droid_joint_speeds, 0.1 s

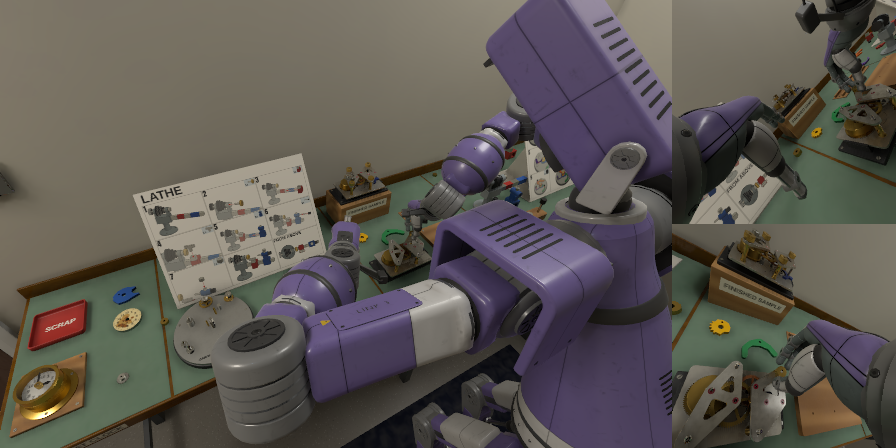R joints 125 11 -117 119 60 -89 137, 428 -2 76, 0 -1 -100, 91 -41 1, 19, tips 15 29 124, 24 64 125, 6 63 125, -10 43 57. L joints 18 96 -24 139 -12 -20 87, 419 216 120, 42 -19 -89, -74 49 -45, 96, tips 15 12 123, 24 -105 124, 6 -106 125, -10 -40 66. Torso joints 445. Base. Camera -74 507 713, 66 -34 -67, -46 -89 0

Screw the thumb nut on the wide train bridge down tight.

[0.00, -0.01, 0.00, -0.01, 0.00, 0.00, 0.00, 0.80, 0.000, 0.000, 0.000, 0.000, 0.000, 0.000, 0.000, 0.000, 0.000, 0.000, 0.007, 0.030, 0.01, 0.00, -0.02, -0.01, -0.02, 0.01, 0.02, 0.00, 0.000, 0.000, 0.000, 0.000, 0.000, 0.000, 0.000, 0.000, 0.000, 0.000, 0.000, 0.000, 0.000, 0.000, 0.000, 0.00]
